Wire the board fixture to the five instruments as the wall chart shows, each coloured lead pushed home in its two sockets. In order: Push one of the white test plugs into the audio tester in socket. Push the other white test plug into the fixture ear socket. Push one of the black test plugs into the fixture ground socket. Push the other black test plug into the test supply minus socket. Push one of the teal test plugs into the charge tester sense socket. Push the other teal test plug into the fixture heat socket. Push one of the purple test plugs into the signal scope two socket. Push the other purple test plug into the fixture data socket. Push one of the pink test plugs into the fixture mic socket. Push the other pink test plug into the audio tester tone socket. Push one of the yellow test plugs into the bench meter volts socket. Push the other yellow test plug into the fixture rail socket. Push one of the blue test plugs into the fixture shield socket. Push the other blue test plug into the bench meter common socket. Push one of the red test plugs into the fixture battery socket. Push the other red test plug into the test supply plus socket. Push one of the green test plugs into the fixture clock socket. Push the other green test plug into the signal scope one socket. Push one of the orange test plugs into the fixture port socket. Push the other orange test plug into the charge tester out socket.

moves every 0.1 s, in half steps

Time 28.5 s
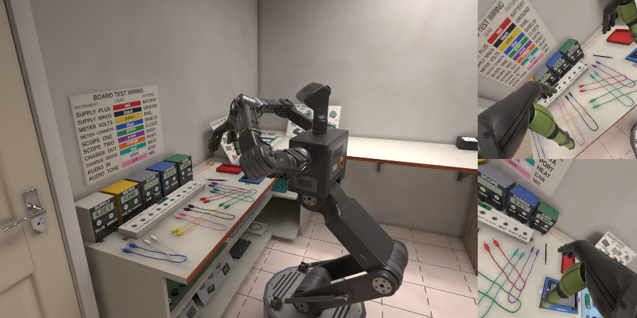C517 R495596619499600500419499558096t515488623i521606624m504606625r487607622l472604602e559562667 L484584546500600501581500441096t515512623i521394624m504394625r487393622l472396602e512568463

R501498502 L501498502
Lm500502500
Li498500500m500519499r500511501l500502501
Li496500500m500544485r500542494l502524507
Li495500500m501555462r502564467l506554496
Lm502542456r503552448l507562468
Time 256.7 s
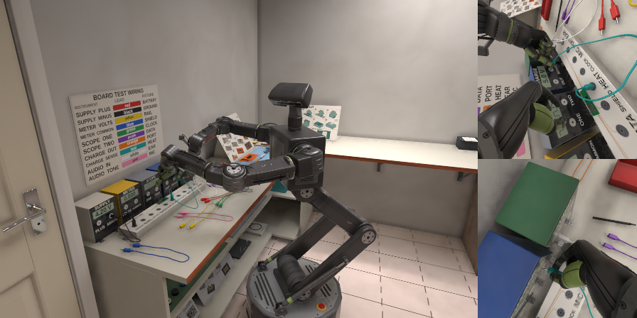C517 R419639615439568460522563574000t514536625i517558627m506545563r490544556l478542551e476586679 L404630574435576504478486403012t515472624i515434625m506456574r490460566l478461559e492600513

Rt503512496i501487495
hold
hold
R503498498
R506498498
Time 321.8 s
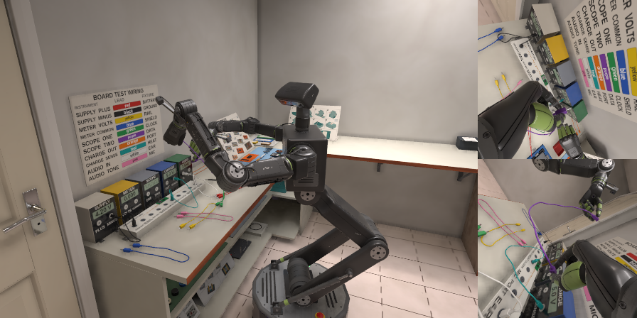C517 R441612608450582473485461409001t514535624i516557626m507545564r490543557l479542552e516593699 L428570563489529595553421530001t516464624i516442626m507455563r490457556l479459551e491589490

hold
hold
hold
hold
hold
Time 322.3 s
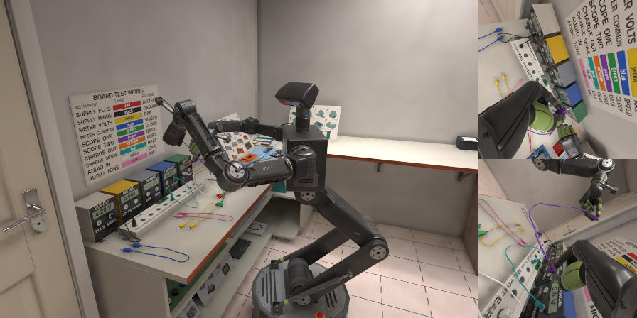C517 R441612608450582473485461409001t514535624i516557626m507545564r490543557l479542552e516593698 L428570562489529595553421530001t516464624i516442626m507455563r490457556l479459551e492589490

hold
hold
hold
R497502500498504497500 L494518505496498498500
R490506500495508494500 L484542512490494497500
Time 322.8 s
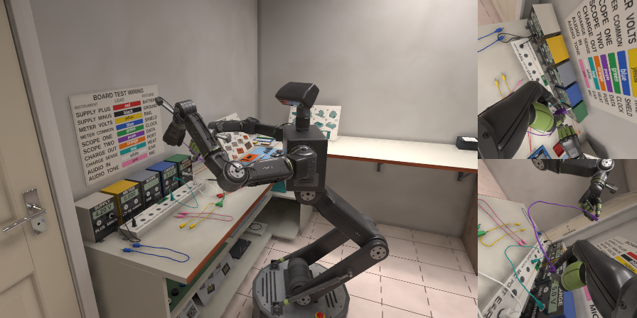C517 R440612608450582473484461409001t514535624i516557626m507545564r490543557l479542552e516593698 L427571562489529595553421530001t516464624i516442626m507455563r490457556l479459551e491590490

R483512500491512492500 L473566520485492496500
R478518501490514490500 L465582526481492494500
R478520501492514489500 L463592527479490491500
R477518502492514489500 L462594526477490492500t500493498i501510497m500500501
R477518502490514490500 L463594524474492492500t500491497i502512496
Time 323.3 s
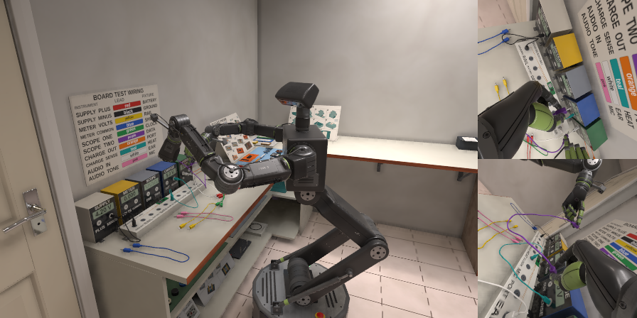C517 R435617608455585472470456415001t514535624i516557626m507545564r490543557l479542552e514595696 L418593568484545588545424547001t516464624i516442626m507455563r490457556l479459551e488595498

R476520501490514490500 L465592523474492492500t500493498i501510497
R473520500489514488500 L466594525473492490500t501491497i502511496m500500499e480504554
R471520501488516487500 L466596525470492490500t501489497i502512496e482500560
R470524502487518485500 L468594521471492491500t501487496i502514495l500500499
R468524501487518485500 L476592518474492492500t502485495i503515494
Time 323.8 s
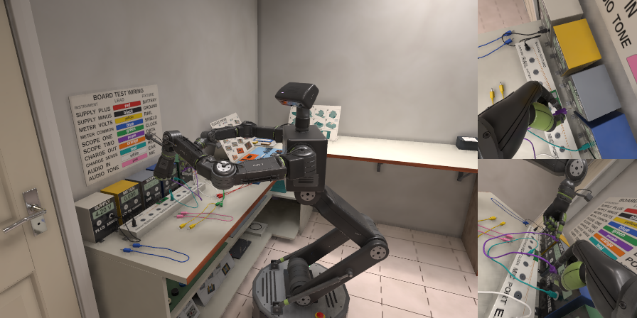C517 R426624609462587468451452428001t514535624i516557626m507545564r490543557l479542552e510598693 L407623574484570570535438570001t516465624i516443626m507455563r490457556l478459551e483597513

R476518501489514488500 L484570512484496495500t502483494i503516493
R484512499494510492500e493500490 L492544503494498499500
R493504500e496498495 L500520500t502486496i502514495
R500498497e499498498 Lt501491497i501509497
R503500498500500500500e499502498 Lt501493498i501507498
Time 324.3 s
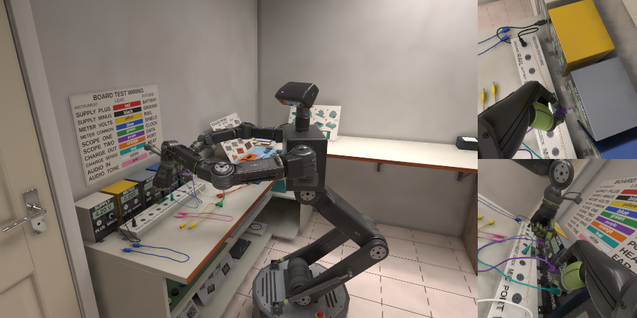C517 R422628609465587466442451435001t514535624i516557626m507545564r490543557l479542552e509598691 L405635576484575564532442575001t516464624i516443626m507455563r490457556l478459551e482600519

Re499500498 Ll500500501
L502498499m499500501
hold
hold
hold
hold
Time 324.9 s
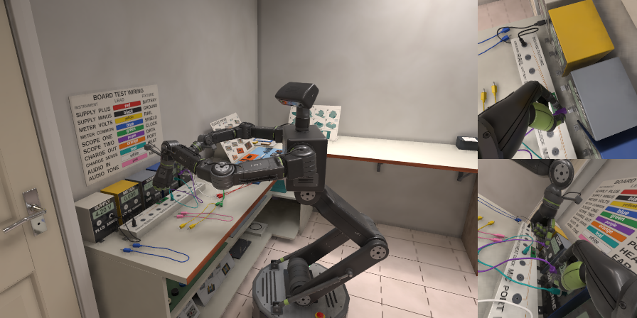C517 R422628609465587466442451435001t514535624i516557626m507545564r490543557l479542552e509598691 L405635576484575564532442575001t516465624i516442626m506455564r490457556l478459551e482600519

L502496496
R503496498t502508498l500499500
hold
hold
hold
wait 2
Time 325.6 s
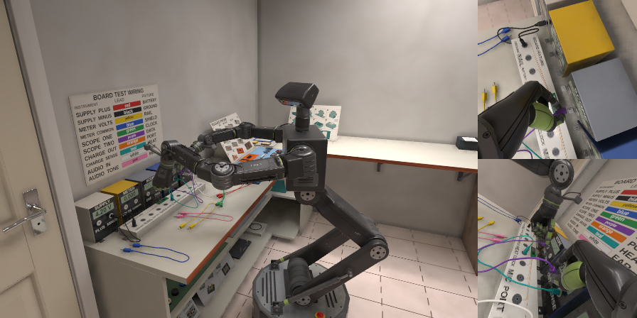C517 R422627609465587466442451435001t514535624i516557626m507545564r490543557l478541552e508598691 L405635576484575564532442575001t516465624i516442626m506455564r490457556l478459551e482600518

L502504503500502500500t500491498i501509497
L504512509501504502500i501510497
L505522516501506502500m500500499
L504526519500506500500t501491497
L502518516500506500500
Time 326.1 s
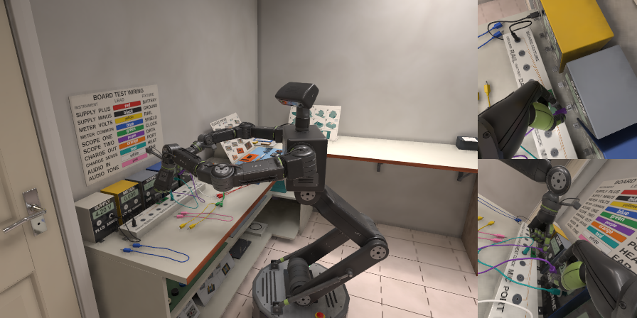C517 R422628608465587466442451435001t514535624i516557626m507545564r490543557l478541552e508598691 L405640579487575565535442574001t516465625i516442626m506455563r490457556l478459551e482602520

L498508511t500489497i502511497l501500499
L499502506
hold
hold
hold
hold
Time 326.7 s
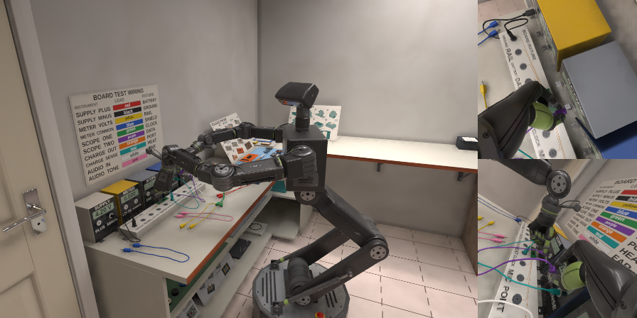C517 R422627608465587466442451435001t514535624i516557626m507545564r490543557l478541552e508598691 L405641580487575565536442573001t515464625i516442626m506455563r490457556l478459551e482603521

L499496498
L497494500
L496494501
L495496504
L495498504
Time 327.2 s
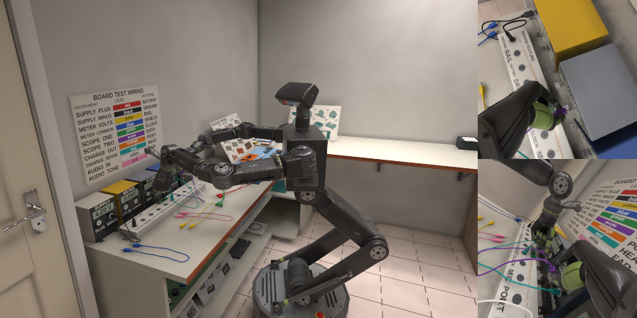C517 R422627609465587466442451435001t514535624i516557626m507545564r490543557l478541552e509598691 L403640581487575565536442573001t515464625i516442626m506455563r490457556l478459551e481602523

L497498502
hold
hold
R502498499
hold
hold
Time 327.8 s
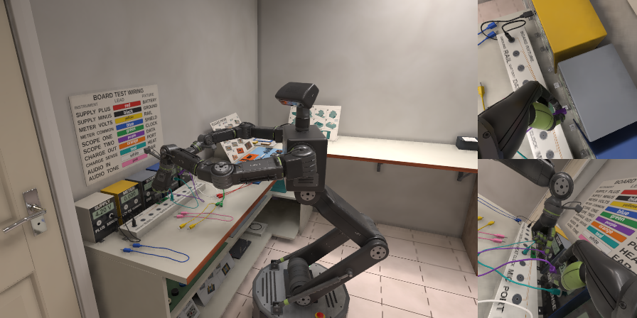C517 R422628608465587466442451435001t514535624i516557626m507545564r490543557l478541552e508598691 L403640581487575565536442573001t515464625i516442626m506455563r490457556l478459551e481602524

L498498504t501487496i502514495
L498498507t502481493i503520492l500500501
L499496508t503476490i504525489
L499496508t504473489i506528487
L498496507t504470486i506532484
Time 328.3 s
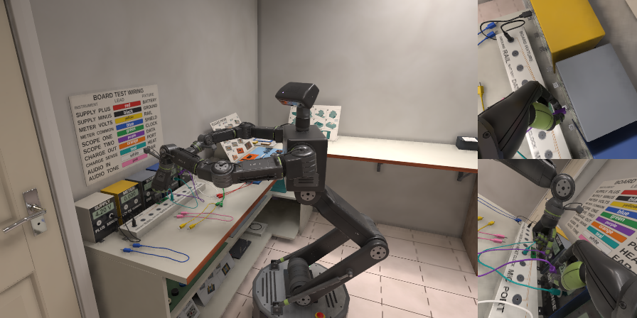C517 R422627608465587466442451435001t514535624i516557626m507545564r490543557l478541552e508598691 L402640582487575565536442573000t514463624i516442626m506455563r490457556l478459551e481601526

L496494505t505467484i507535481
L497494502t506464481i508538478l500499500
L498492504t506462479i508539476
L499494506
L499496508
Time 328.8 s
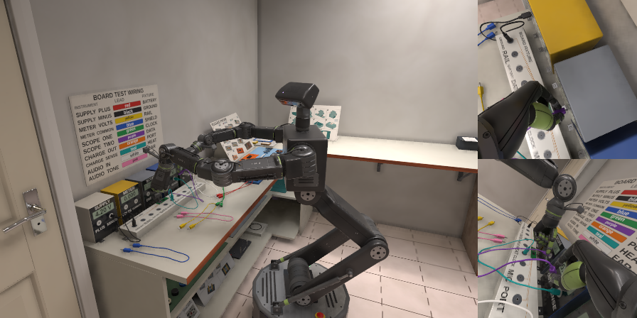C517 R422627608465587466442451435001t514535624i516557626m507545564r490543557l478541552e508598691 L401640582487575565535442574000t514462624i516442626m506455563r490457556l478458551e481600527

L497496510
L497496512
L497496512
L495494511t508464481
hold
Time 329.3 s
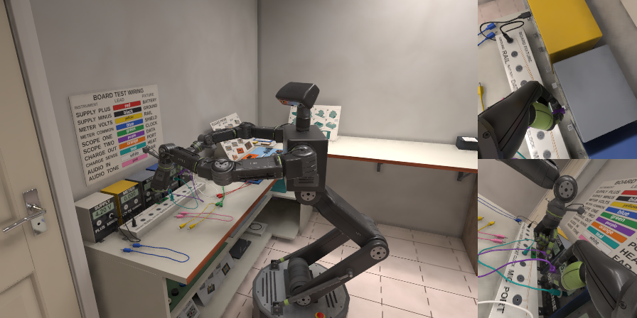C517 R422627608465587466442451435001t514535624i516557626m507545564r490543557l478541552e508598691 L401640582487575565535442574000t512461623i516441626m506455563r490457556l478458551e481600529

hold
hold
L495494514
L497492517
L496492518
Lt508467482i509542476
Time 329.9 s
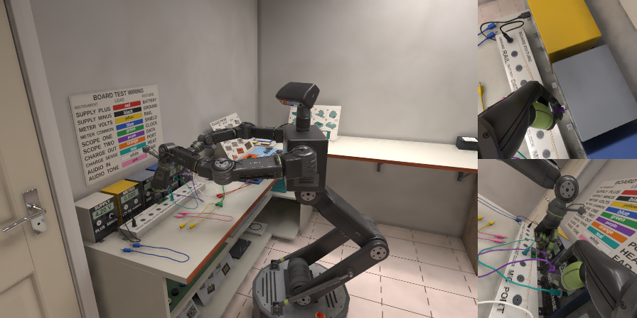C517 R422627608465587466442451435001t514535624i516557626m507545564r490543557l478541552e508598690 L401640583488575564535443574000t512459623i515439627m506455563r490457556l478458551e481600530

hold
L495492514t508466481
hold
Rt500508498 L495490514
hold
L496492515
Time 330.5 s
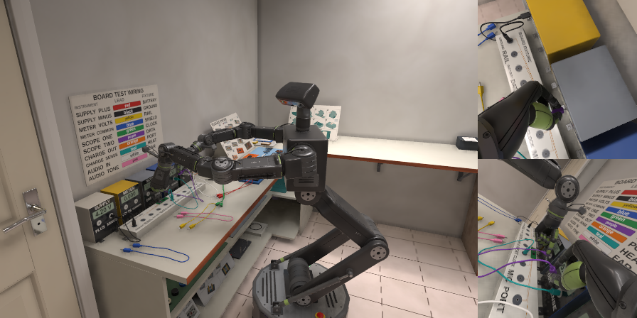C517 R422627608465587466442451435001t514535624i516557626m507545564r490543557l478541552e508598691 L401639583488575564535442574000t511459623i515439627m506455563r490457556l478458551e481599531

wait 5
L498492514
hold
Lt510468482
hold
hold
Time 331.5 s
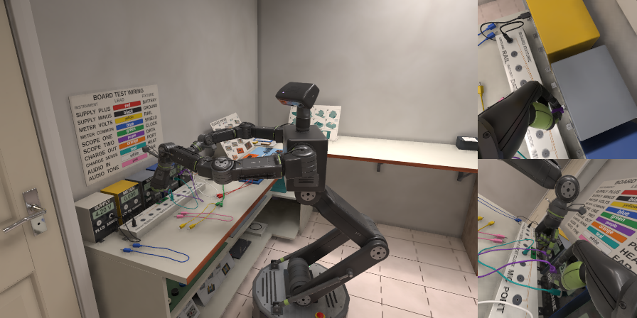C517 R422627608465587466442451435001t514535624i516557626m507545564r490543557l478541552e508598691 L401639583487576564535443574000t511458623i515438627m506455563r490457556l478458551e481599531

L497492517
L497492520
hold
L497494520
L495494516
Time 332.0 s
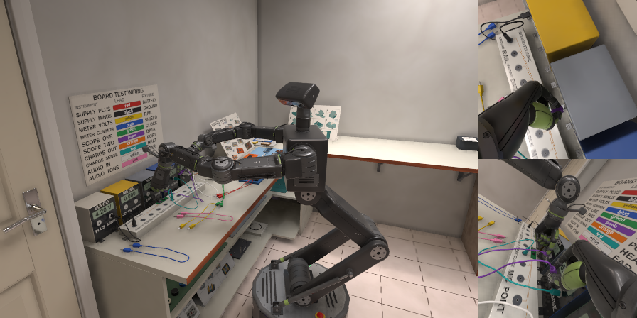C517 R422627608465587466442451435001t514535624i516557626m507545564r490543557l478541552e508598691 L401639583487576564534443574000t511457622i515437627m506455563r490457556l478458551e481599531

L495492514
L495490514
L495488514
L496488515
L497490517
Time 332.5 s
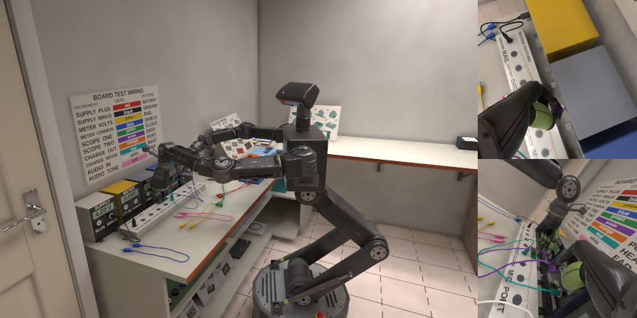C517 R422627608465587466442451435001t514535624i516557626m507545564r490543557l478541552e508598691 L400639583488576564534443574000t511457622i515437627m506455563r490457556l478458551e481599532

Rt502508498
L497492517
hold
L496492515
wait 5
L499494516
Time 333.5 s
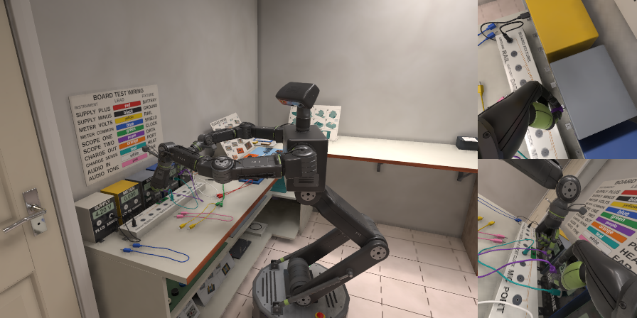C517 R422627608465587466442451435001t514535624i516557626m507545564r490543557l478541552e508598691 L401639583488576564534443574000t511456622i515437627m506455563r490457556l478458551e481599532

hold
L499494516
L497494517
hold
hold
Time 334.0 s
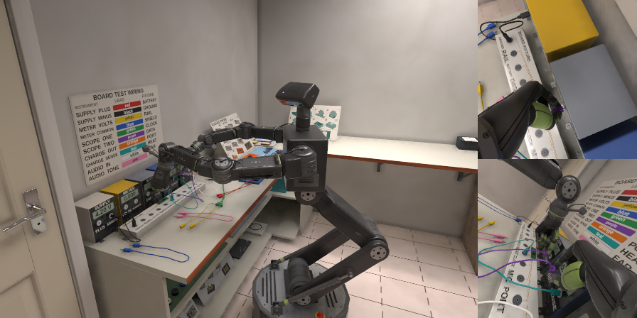C517 R422627608465587466442451435001t514535624i516557626m507545564r490543557l478541552e508598691 L401639584487576564534443574000t511456622i515437627m506455563r490457556l478458551e481599531

hold
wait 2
L496492518
L495492521
L495494521
hold
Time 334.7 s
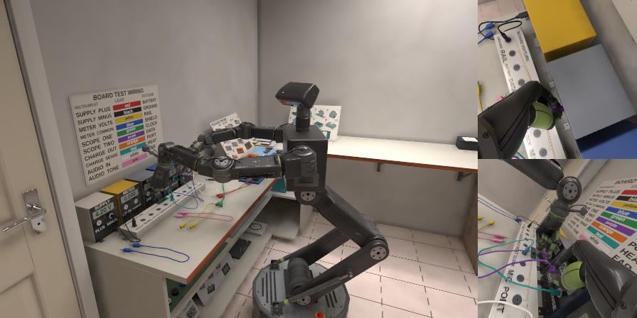C517 R422628608465587466442451435001t514535624i516557626m507545564r490543557l478541552e508598691 L400639584487575564535443574000t513456622i515436627m506455563r490457556l478458551e481599533

L498494514
L497492512
L497490512
L497488512t507471483
L498488514
L497490517
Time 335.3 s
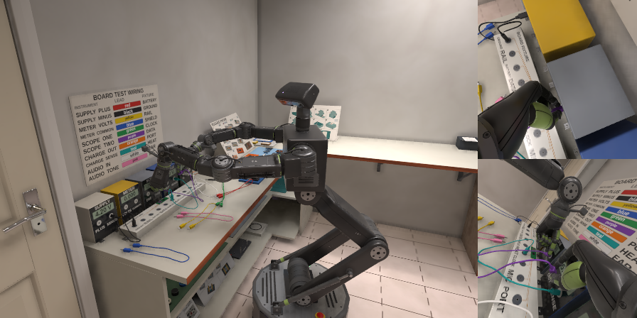C517 R422628608465587466442451435001t514535624i516557626m507545564r490543557l478541552e508598691 L400639584488576564534442574000t512455622i515435627m506455563r490457556l478458551e481598534

hold
hold
L498492514
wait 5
L503494510t504485493i505526491
L506496505t501500500i500501500
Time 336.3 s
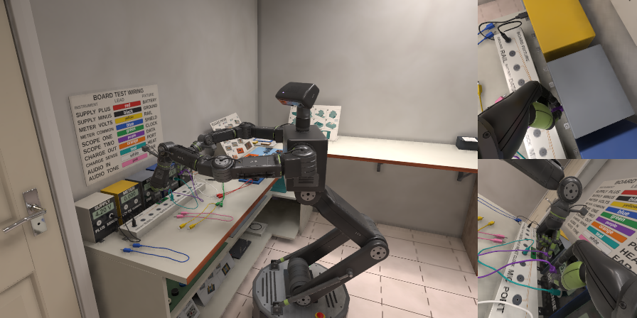C517 R422627608465587466442451435001t514535624i516557626m507545564r490543557l478541552e508598691 L400639584487575564535443574000t512455622i515435627m506455563r490457556l478458551e481599533

L507496502t499502500i499498500
L507496502t498504500i498496500
L507498500t500512501i499495498m500500502r500501502l500501501
Lt502513502i500499498m500499504r500502504l501503503
L503498498t502511502i500502497m500501505r500501503l501501503
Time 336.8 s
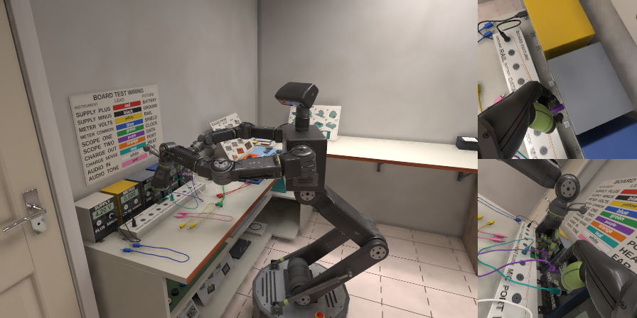C517 R422628609465587466442451435001t514535624i516557626m507545564r490543557l478541552e509598691 L401639585487575565536442573009t513465623i514429626m506455565r490458558l478459552e481600530

Lt502506502i501504499m500502507r500501507l501501505
Lt501503501m500501506l501501504
Li500504500m500499504r500501505l500501504
Li500504500m500500502l500501502
L505494496i500505500m500500502l500500502
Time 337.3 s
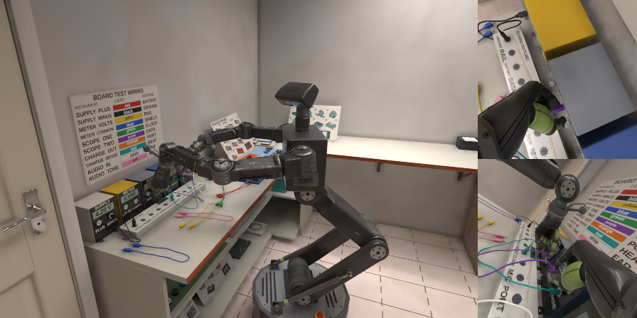C517 R422628609465587466442451435001t514535624i516557626m507545564r490543557l478541552e508598691 L401639585487575565536442573013t514471624i515431626m506456572r490460565l478461558e481600530

L508478484
R502496496499502498500 L513460471i500505499m500500502
R496494478493508490500 L522448456i500506499e502484449
R489492458487514485500 L528450447503500498500i500501500e507484438
R484492445483520480500 L526462444519498489500i500499500
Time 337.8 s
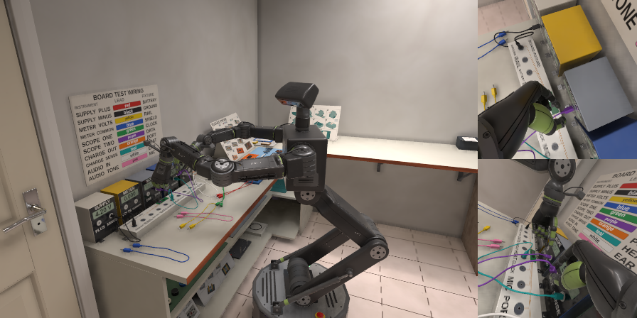C517 R420627604469587463435452441001t514535624i516557626m507545564r490543557l478541552e506596688 L405630576487574566536442573010t514471624i515436625m506457574r490460566l478461560e482597519

R481494440482522476500 L524474445532498479500i500498500
R479494438482522476500 L524482448537498476500t501501500
R481496437482522476500t501509497 L525484449539498476500
R481496437481524474500 L528486450539498476500
R481498437479524475500t501508498 L529488449539498476500
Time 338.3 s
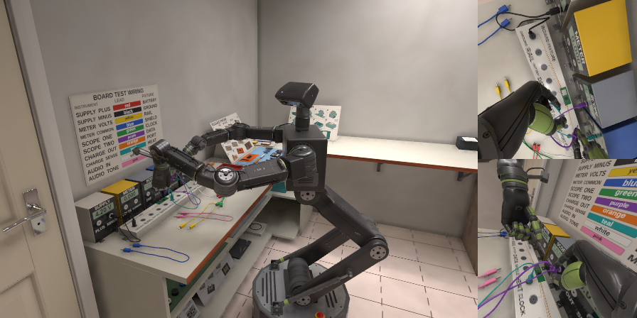C517 R415626587481586453415461465001t514535624i516557626m507545564r490543557l478541552e497595674 L411624563499550587518415549012t515472624i515435625m506456574r490460566l478461560e485601505

R479500438479522475500t501508497i501491497e473502436 L529490449539498476500
R481502440480522473500t501507498i501492498e477500435 L529492452539498476500
R484504445480524473500t502509497i502492497 L529494454539498476500
R485508449483524473500t501508498 L530496456539500476500
R484514455482524471500i501492497 L529498459538500477500
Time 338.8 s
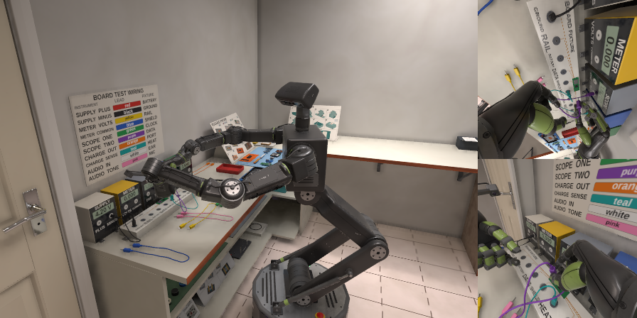C517 R409628570490580440402481490001t514535624i517557626m507545564r490543557l478541552e491597657 L419621550504514599494401514012t515472624i515435625m506456574r490460566l478461560e490609495

R486516458480522473500 L524498462539498479500
R490524465482520476500t502508498i500493498 L520500473539498479500
R493528473487516479500 L515502484535498480500
R495530484495510489500 L508500494521500487500
R498530491
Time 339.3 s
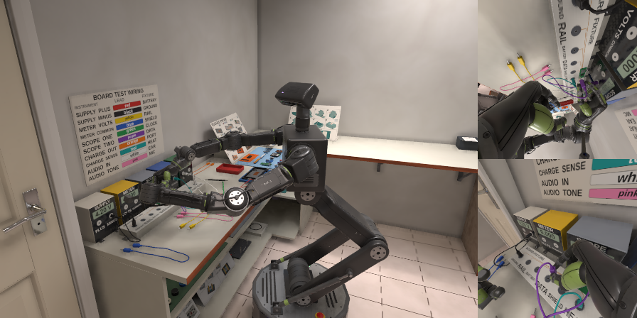C517 R406635560496572431400502508001t514535624i516558626m507545564r490543557l478541552e490601644 L423621543502482598476404483012t515472624i515435625m506456574r490460566l478461560e493615494

R500518497498500501500
R503504500 L502496503500500500500
hold
hold
L504498502
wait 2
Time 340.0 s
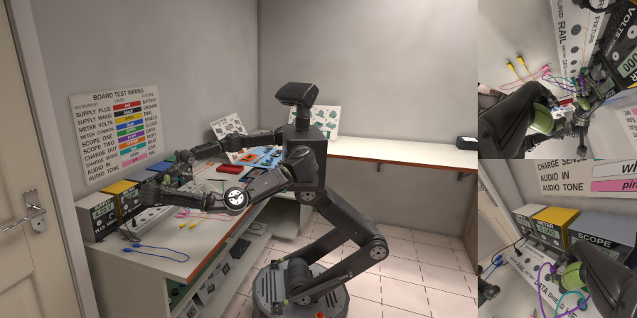C517 R406638560496572431400501508001t514535624i516558626m507545564r490543557l478541552e490603643 L423621543502482598475405483012t515472624i515435625m506456574r490460566l478461560e493615494

hold
hold
hold
R504498505 L504496505
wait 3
R502500496t502509497i502491497
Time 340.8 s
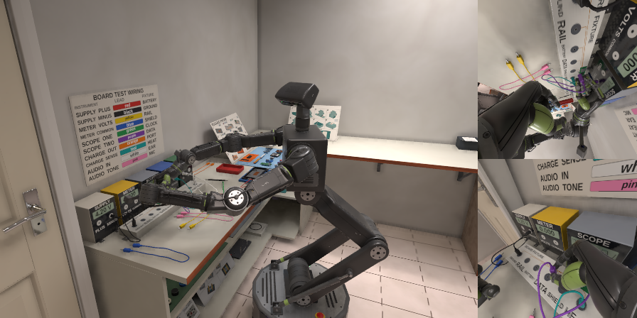C517 R406638560495572431400501508001t514535624i516558626m507545564r490543557l478541552e490603643 L423621543502482598475405483012t515472624i515435625m506456574r490460566l478461560e493615494

R501504487497500500500m500500499r499500499l500501499
R501510477496500498500
R501514474496500498500r500501499
R501512482
R503510490498502501500
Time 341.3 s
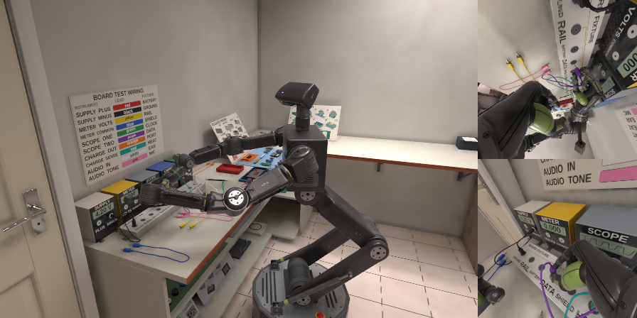C517 R405641554496570429400503508001t514535624i517557626m507545563r490543556l478542551e490606637 L423621543502482598475405483012t515472624i515435625m506456574r490460566l478461560e493615494

hold
hold
hold
L504498502
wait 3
R503498500
R503502500
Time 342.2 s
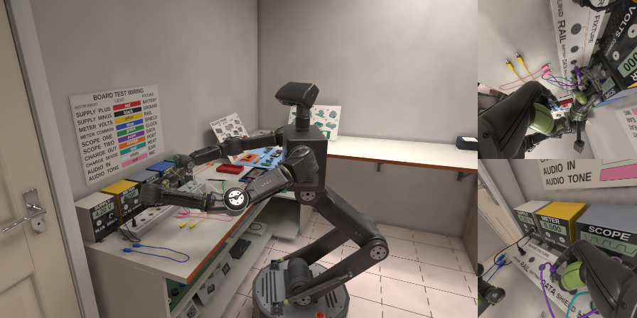C517 R405642554496570429400502508001t514535624i517557626m507545563r490543556l478542551e490606637 L423621543502482598475405483012t515472624i515435625m506456574r490460566l478461560e493615494

R503504500
R501504502
R503504500
R504504502
hold
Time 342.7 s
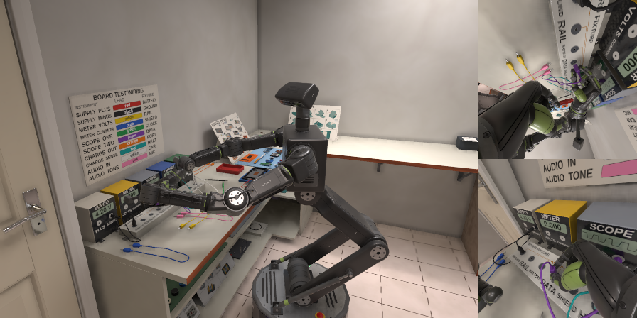C517 R405643554496570429400502508001t514535624i517557626m507545563r490543556l478542551e490607636 L423621543502482598475405483012t515472624i515435625m506456574r490460566l478461560e493615494

hold
hold
hold
R503502500t503511497i501489496
R504506499t503516494i502483493
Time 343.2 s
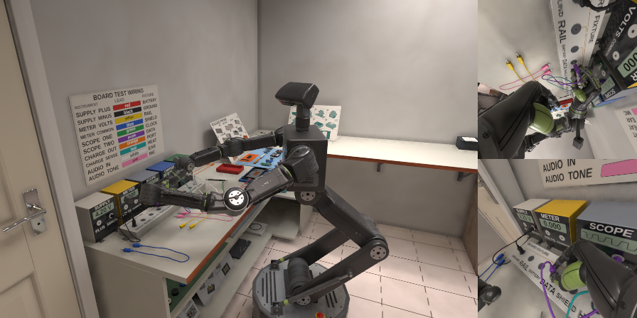C517 R405644554496570429400502508001t515535624i517557626m507545563r490543556l478542551e490607636 L423621543502482598475405483012t515472624i515435625m506456574r490460566l478461560e493615494

R506506498t503519493i503480492
R507506500t503524491i504477490
R506506501t503527488i505474487
R504506505t504530486i504470484
R504506505t505533484i506467482
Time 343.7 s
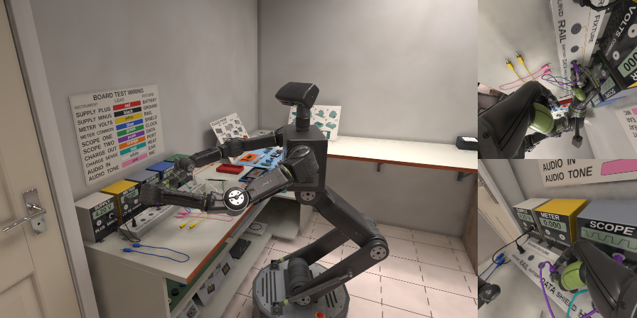C517 R405644554495570428400502508000t515536624i516557625m507545563r490543556l478542551e491608636 L423621543502482598475405483012t515472624i515435625m506456574r490460566l478461560e493615494

R504508505t505536481i507464479
R504508502
R506506501
R506508498
R506510498
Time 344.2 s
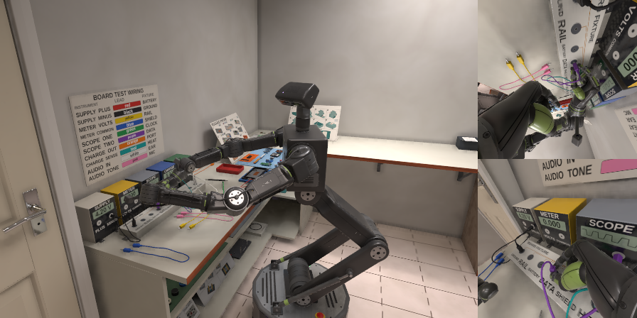C517 R406645554495569428400502508000t515537624i517557625m507545563r490543556l478542551e491608636 L423621543502482598475405483012t515472624i515435625m506456574r490460566l478461560e493615494

hold
R506510501
hold
hold
hold
R506512501
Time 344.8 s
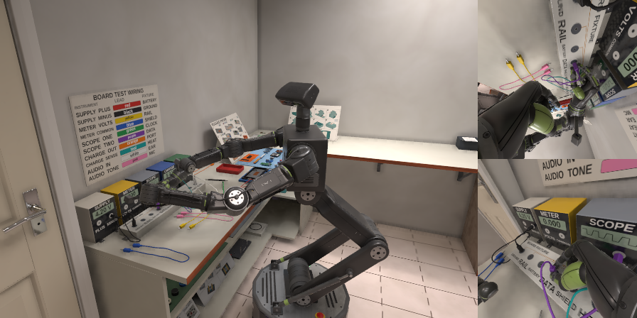C517 R406646554495569428400502508000t515537624i517557625m507545563r490543556l478542551e491609636 L423621543502482598475405483012t515472624i515435625m506456574r490460566l478461560e493615494

R507514500e499498496
R507516500
R507518500
hold
R506518501
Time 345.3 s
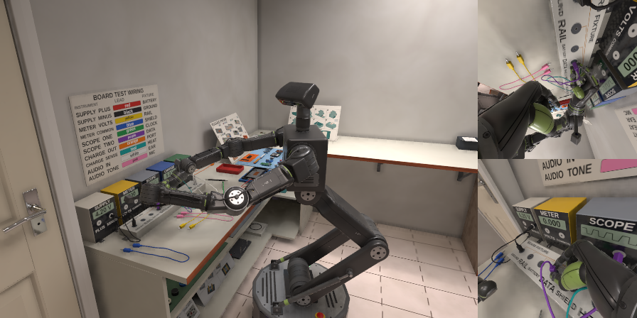C517 R406646554495569428400501508000t515537624i517557626m507545563r490543556l478542551e491608636 L423621543502482598475405483012t515472624i515435625m506456574r490460566l478461560e493615494

R507520502
hold
R508514501
hold
hold
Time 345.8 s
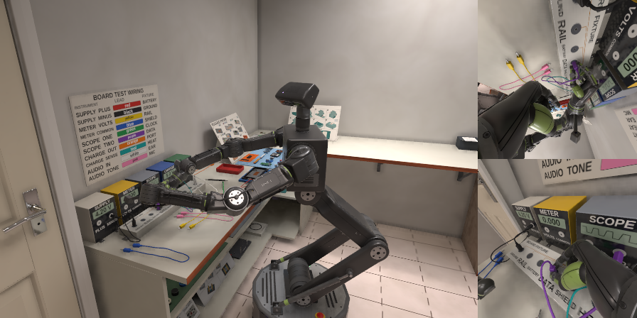C517 R406647554495569428400501508000t516537623i517557626m507545563r490543556l478542551e491608637 L423621543502482598475405483012t515472624i515435625m506456574r490460566l478461560e493615494

hold
R507512500t504534482i507463478
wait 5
R506508501t502518493i503480491
R503504500t501500500i500499500
R503500500t500498500i500502500
R503498500t500497500i500504500
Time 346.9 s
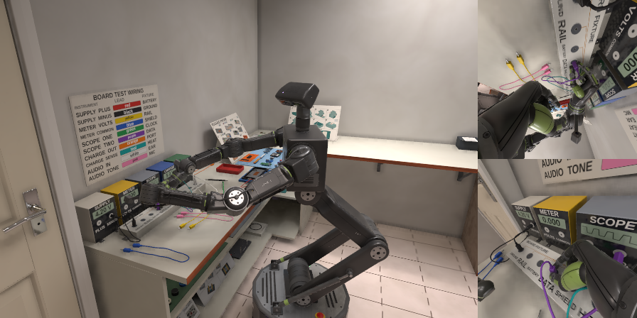C517 R406647554495570428400502508002t516535624i517558626m507545563r490543556l478542551e491608636 L423621543502482598475405483012t515472624i515435625m506456574r490460566l478461560e493615494

Rt499493500i499508500m500500502r500499502l500499501
Rt499492500i498508499m500499505r500500504l501498505
Rt500494500i499505499m500499504r500499504l500499503
Rt500498501i499501500m500499507l501498506
Rr500497504
